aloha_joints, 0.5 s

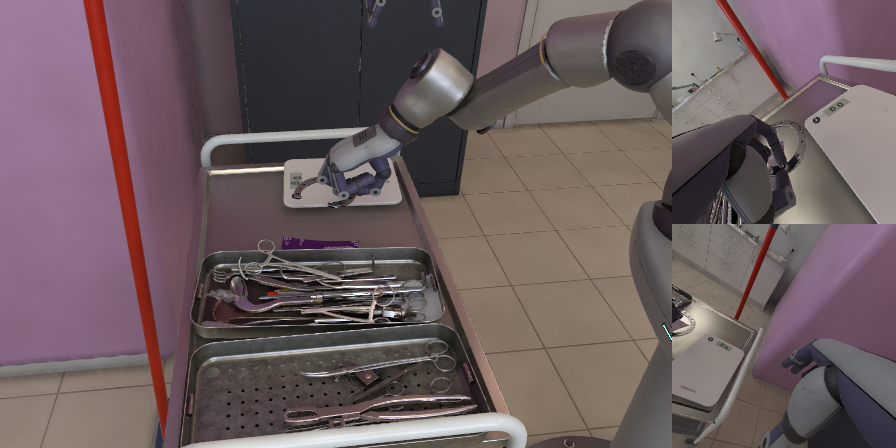R joints 6 16 83 -18 43 -4, 551 -418 1068, 0 0 -100, 100 0 0, 106, tips 16 -12 136, 28 115 137, 5 116 138, -18 116 134. L joints -35 58 87 -74 40 101, 619 -98 863, 0 -5 -100, -99 -16 0, 0, tips 18 -39 113, 24 -61 114, 5 -32 78, -11 -28 71. Camera 559 729 1416, 9 -80 -59, -99 -11 0
[-0.618, 1.016, 1.517, -1.292, 0.696, 1.760, 0.00, 0.018, -0.039, 0.113, 0.024, -0.061, 0.114, 0.005, -0.032, 0.078, -0.011, -0.028, 0.071, 0.107, 0.274, 1.440, -0.309, 0.756, -0.073, 1.00, 0.016, -0.012, 0.136, 0.028, 0.115, 0.137, 0.005, 0.116, 0.138, -0.018, 0.116, 0.134]

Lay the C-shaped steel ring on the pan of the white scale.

[-0.726, 1.162, 1.344, -1.189, 0.644, 1.635, 0.00, 0.018, -0.045, 0.109, 0.024, -0.054, 0.110, 0.005, -0.032, 0.078, -0.011, -0.028, 0.070, 0.107, 0.274, 1.440, -0.308, 0.756, -0.074, 1.00, 0.016, -0.012, 0.136, 0.028, 0.115, 0.137, 0.006, 0.116, 0.138, -0.018, 0.116, 0.134]
